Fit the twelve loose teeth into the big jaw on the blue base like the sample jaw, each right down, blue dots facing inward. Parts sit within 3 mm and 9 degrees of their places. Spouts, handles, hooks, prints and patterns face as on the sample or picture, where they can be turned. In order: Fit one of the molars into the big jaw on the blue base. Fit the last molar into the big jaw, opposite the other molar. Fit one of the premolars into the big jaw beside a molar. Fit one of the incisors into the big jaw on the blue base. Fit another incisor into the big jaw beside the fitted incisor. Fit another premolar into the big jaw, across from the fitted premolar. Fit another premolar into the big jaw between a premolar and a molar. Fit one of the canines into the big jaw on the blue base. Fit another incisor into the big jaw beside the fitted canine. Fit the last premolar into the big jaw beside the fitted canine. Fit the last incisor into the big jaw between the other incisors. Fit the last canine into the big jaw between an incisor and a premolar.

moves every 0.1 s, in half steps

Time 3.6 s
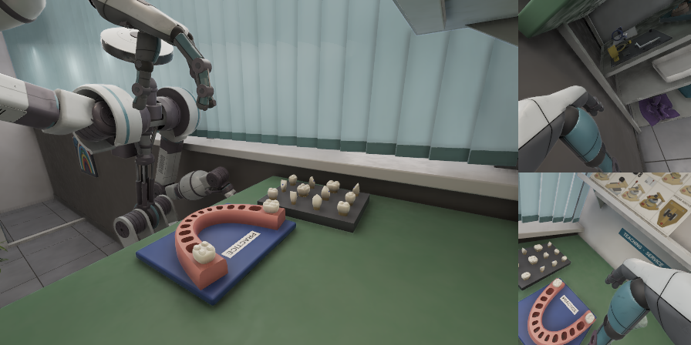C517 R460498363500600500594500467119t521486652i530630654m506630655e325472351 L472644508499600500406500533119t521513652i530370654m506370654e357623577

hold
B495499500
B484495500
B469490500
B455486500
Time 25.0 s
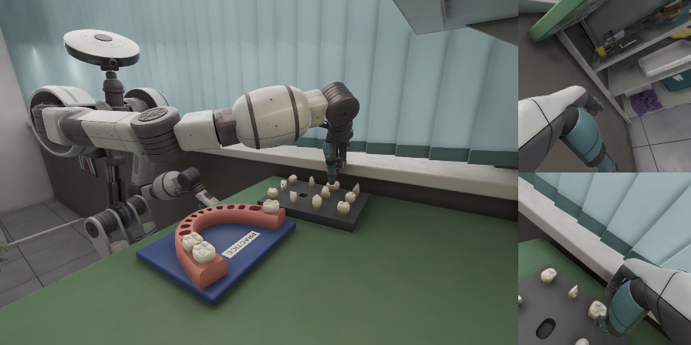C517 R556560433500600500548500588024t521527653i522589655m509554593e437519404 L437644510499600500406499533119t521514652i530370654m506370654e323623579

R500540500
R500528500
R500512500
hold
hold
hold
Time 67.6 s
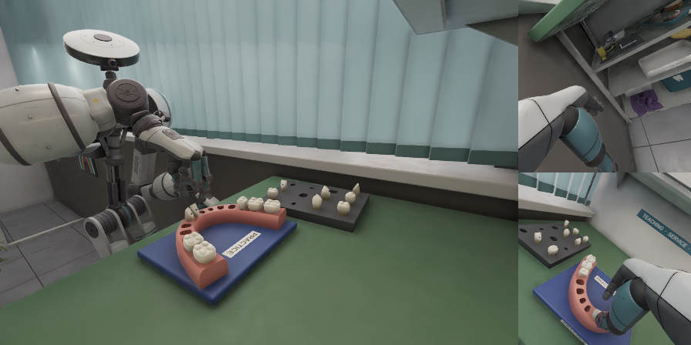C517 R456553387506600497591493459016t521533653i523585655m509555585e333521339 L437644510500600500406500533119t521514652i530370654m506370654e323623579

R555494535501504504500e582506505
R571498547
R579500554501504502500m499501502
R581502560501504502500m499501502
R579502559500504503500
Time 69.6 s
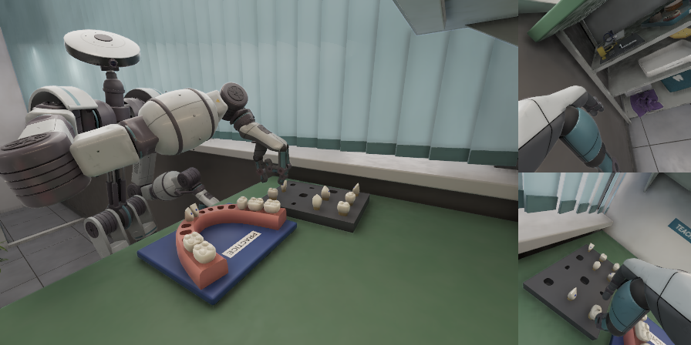C517 R506558423501600500589500455017t521532653i523585655m508554593e397528360 L437644510499600500406500533119t521514652i530370654m506370654e323623579

R499546498500494500500
R500544500
R500528500
R500514500
hold
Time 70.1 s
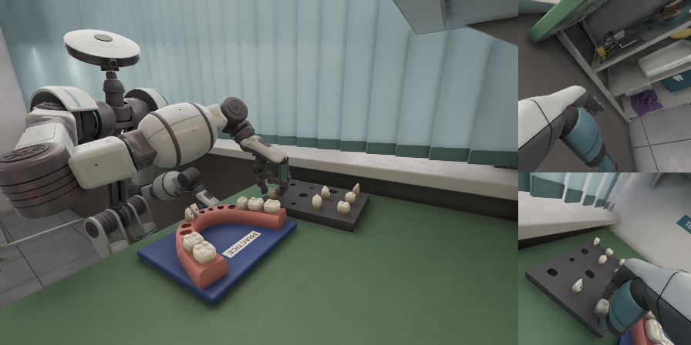C517 R506566423501600500591500458017t521532653i523585655m508554593e395532359 L437644510499600500406500533119t521514652i530370654m506370654e323623579

hold
R500500500
Rt500501500i500498500
Rt500505500i500495500
hold
Ri501495500
Ri501496499
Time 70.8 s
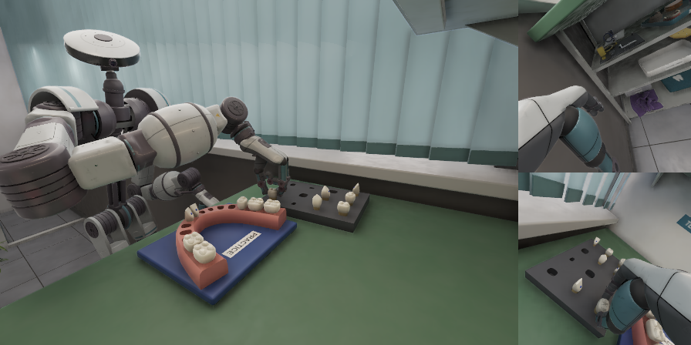C517 R506566423501600500591500458012t521535653i523582655m508554593e395532360 L437644510499600500406500533119t521514652i530370654m506370654e323623579

Rt501510497i502488496m500500497
Rt502518495i503481494m500499496
Rt502521494i503480494
R500498500t502521494m500500496
R500486500m500500496
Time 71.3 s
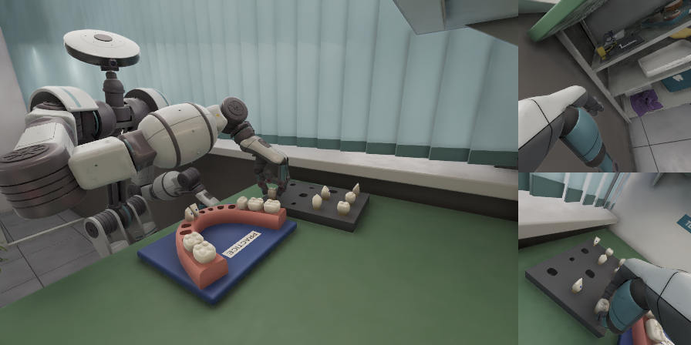C517 R506566423501600500591500458010t522536653i524579655m508553589e395532359 L437644510499600500406500533119t521514652i530370654m506370654e323623579

R500472500m500500496e503480500
R500452500m500500496e506470501
R499438498e507468500
R494436495500492500500m500500496e498472494
R487438485500484500500e481472484
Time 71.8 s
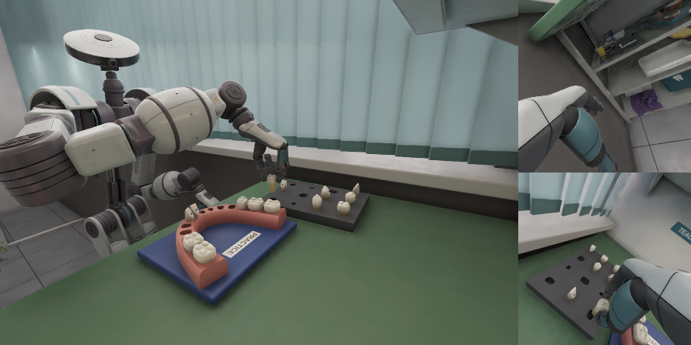C517 R505554423501600500591500460010t522536653i524579655m508554583e396526359 L437644510499600500406499533119t521514652i530370654m506370654e323623579

R473440465500478500500m500501497
R457450450501474502500
R442470436501472502500
R435484426500472500500m500502498
R432496423501472502500
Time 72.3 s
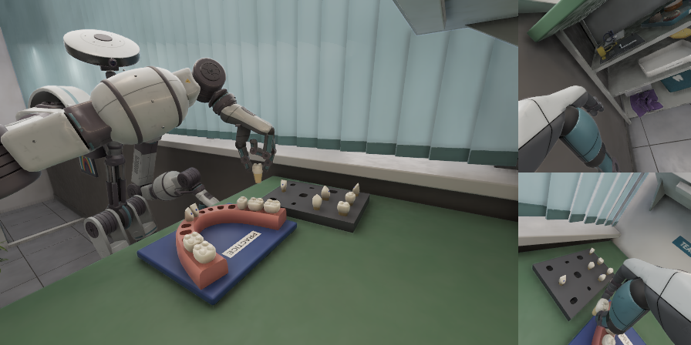C517 R493543409501600499598499481011t522536653i524579655m508555580e378522349 L437644510499600500406500533119t521514652i530370654m506370654e323623579

R432500423501472502500e392496460
R433500425503472500500
R432500423503472500500
R432502423501472502500
R432500423501474502500
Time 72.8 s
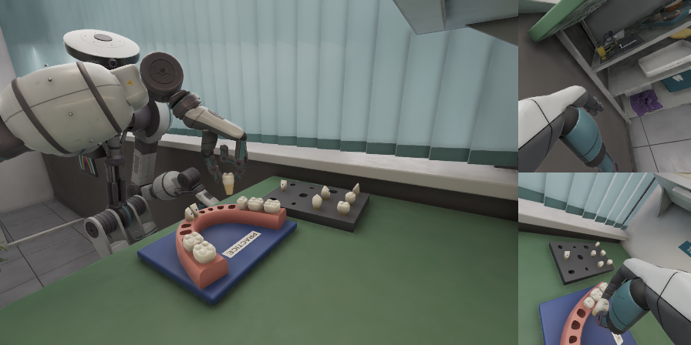C517 R477543392501600500600499505011t522536653i524579655m508556578e350522341 L437644510499600500406500533119t521514652i530370654m506370654e323623579

R433500425501474502500
R433502425501472502500
R437504430501472502500e420486496
R446506438501472502500
R460506455500474500500
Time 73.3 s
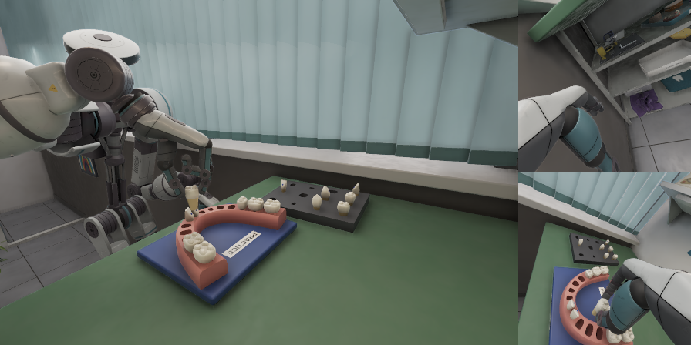C517 R459544371500600500595500532011t522536653i524579655m508556578e329519339 L437644510500600500406500533119t521514652i530370654m506370654e323623579

R476510470500478500500
R489506485500488503500
R498502497500496503500
hold
hold
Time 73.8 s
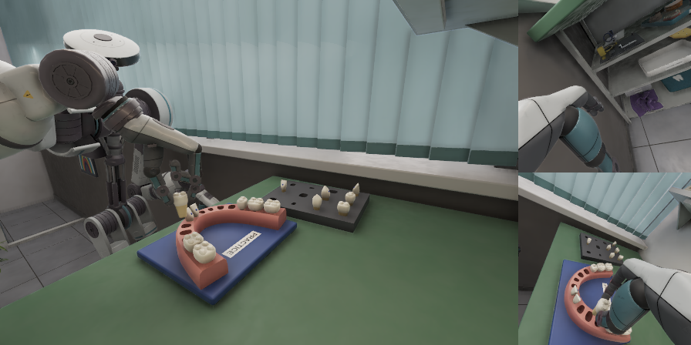C517 R456545367500600500591500541011t522536653i524579655m508556578e326519339 L437644510499600500406499533119t521514652i530370654m506370654e323623579

R499518498500502497500
R500536497503504493500
R500542497t503520494
R499536498
R500528500499500498500
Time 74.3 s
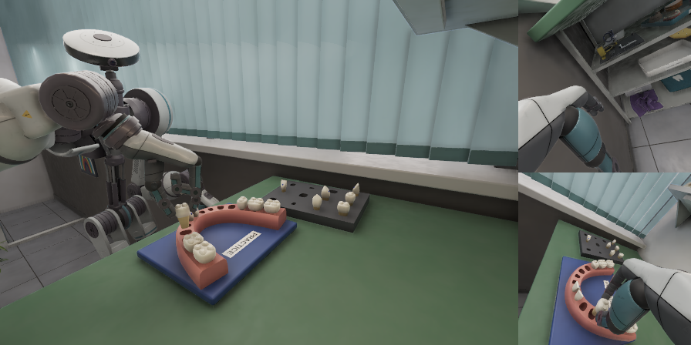C517 R456552367503600501592497539011t522536653i524579655m508556578e322520339 L437644510499600500406500533119t521514652i530370654m506370654e323623579

R500522500
R500518500
R500518500
R500520500500504500500
R500518500500506500500
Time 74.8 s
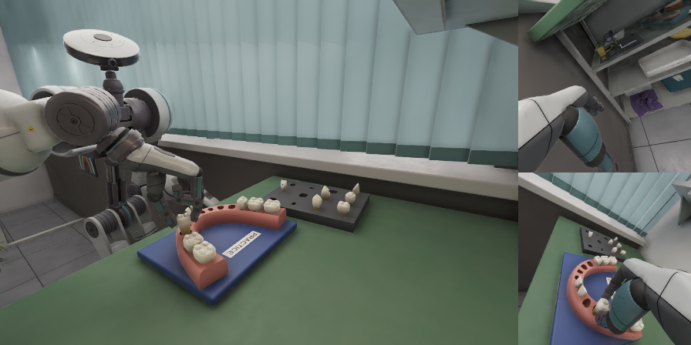C517 R456557367503600501592497539011t522536653i524579655m508556578e321521339 L437644510499600500406500533119t521514652i530370654m506370654e323623579

R500518500500506500500
R498520501500506500500
R500524500500504500500
R500526500
R500526500
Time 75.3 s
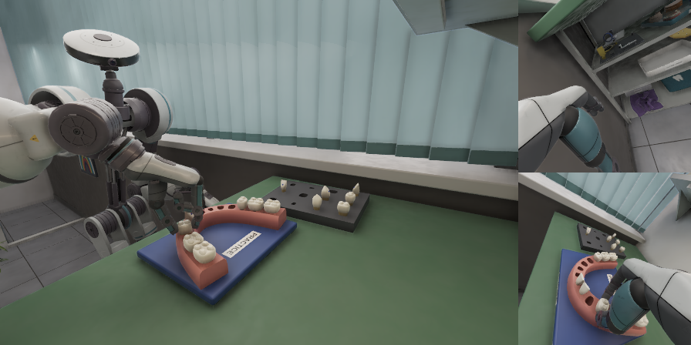C517 R456562367504600500594496535011t522537653i524579655m508556578e320522339 L437644510499600500406499533119t521514652i530370654m506370654e323623579

R500526500
R500526500
hold
hold
hold
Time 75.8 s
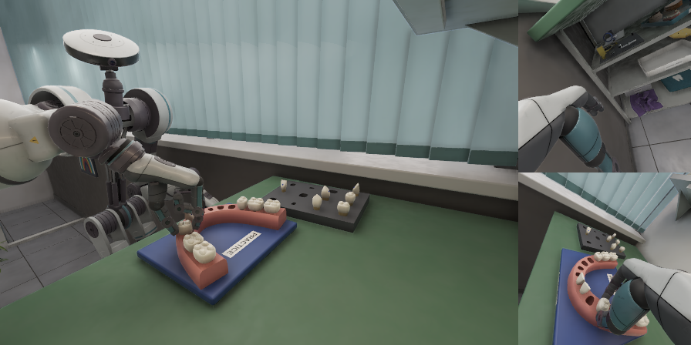C517 R456562367504600500594496535011t521537652i523580655m508556578e320522339 L437644510499600500406499533119t521514652i530370654m506370654e322623579

R500516500t501514496i502484495
R500508500t501505499i501495499
R500502500t500499500i501500500
R499498498i500501500
R500492500t500499500
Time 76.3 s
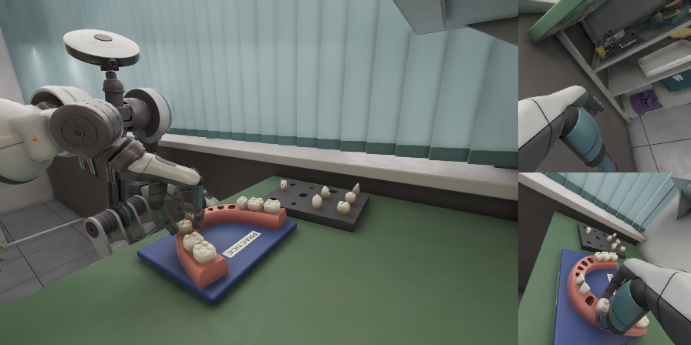C517 R456562367503600501594497535013t521535652i524582655m508556578e320522339 L437644510499600500406499533119t521514652i530370654m506370654e323623579

R500482500i499500500
R500462500t500499500i500501500
R500450500500502500500t500499500
R510460503500508500500t500498500i500502500m500499506e513488498
R522478506500512500500m500498509
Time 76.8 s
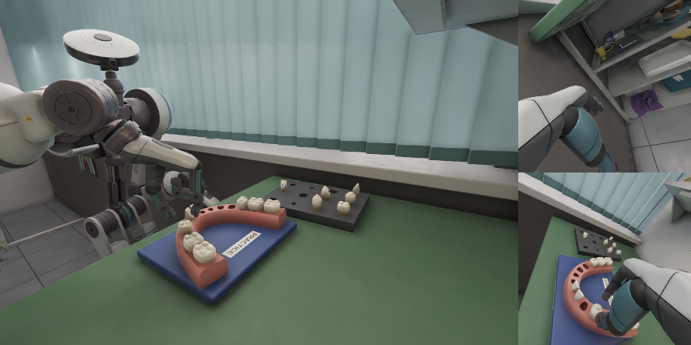C517 R456553367504600500594496533015t521534652i523583655m508556579e321520339 L437644510500600500406500533119t521514652i530370654m506370654e323623579

R544492513500518503500t500498501m500499510
R564494520500520503500m500499507
R585498525500522500500m500500506
R596500527500522500500m500500503
R598500530498522501500m500500503
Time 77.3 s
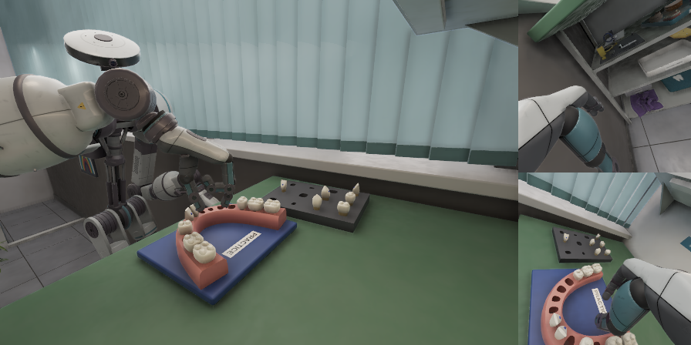C517 R474551372502600501599498515017t521532653i523584655m509554591e340523339 L437644510500600500406500533119t521514652i530370654m506370654e323623579

R598502530498524501500
R601500531499524498500e604504521
R601500531499522498500
R598502530497522500500
R598506530498522501500
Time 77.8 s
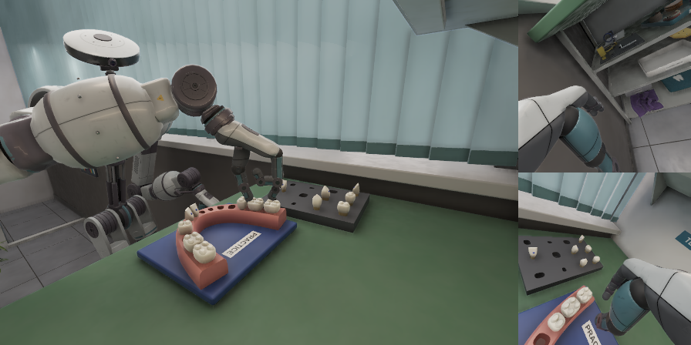C517 R499551380501600500600499495017t521532653i523584655m509554593e368525345 L437644510500600500406500533119t521514652i530370654m506370654e323623579

R600504529499522498500
R600500529499524498500
R600500529497524500500e600490549
R601500531497522500500e599486555
R600502529497522500500e595488560
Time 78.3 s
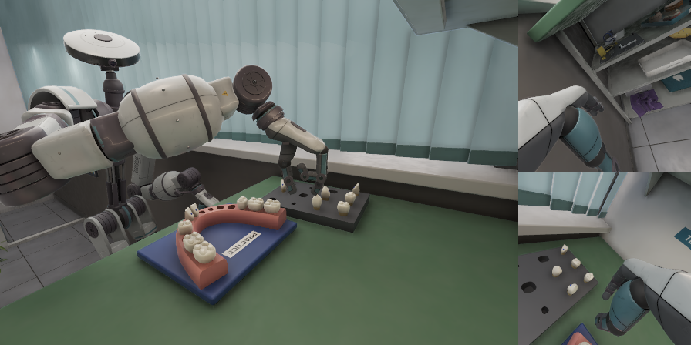C517 R525551387500600500597500475017t521532653i523584655m509554593e394524358 L437644510499600500406499533119t521514652i530370654m506370654e323623579

R598502530499522498500e592488566
R592508528499522498500
R581514523499522498500
R559524517499522498500
R537526510499518498500
